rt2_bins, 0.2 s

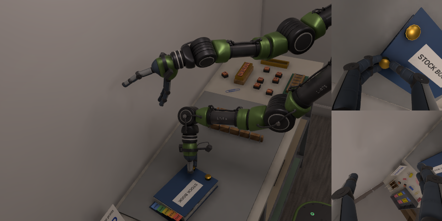R 717 422 481, 56 40 -73, -54 -49 -69, 126, tips 0 -75 145, 12 74 147, -12 74 146. L 611 333 62, 1 -4 -100, -35 94 -4, 14, tips 0 13 142, 12 -19 146, -12 -17 145. Base. Camera 97 1275 1243, 42 -65 -63, -88 -47 -10

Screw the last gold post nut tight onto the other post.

0 128 128 128 128 128 128 0 128 128 128 128 128 128 128 128 128 129 128 128 129 130 101 255 128 128 128 128 128 128 128 128 128 128 128 128
